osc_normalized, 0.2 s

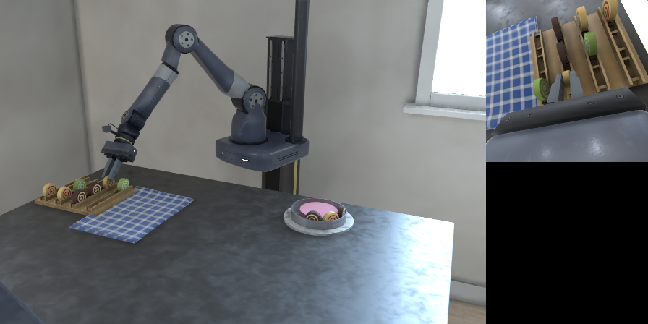R 651 -112 805, 67 22 -71, 31 -95 0, 14. Base. Camera 1459 1218 1376, -71 -63 -33, -67 74 1

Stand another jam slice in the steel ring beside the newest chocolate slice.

[-0.005, 0.003, 0.082, 0.005, 0.007, 0.000, 0.75, 0.000, 0.000, 0.000]
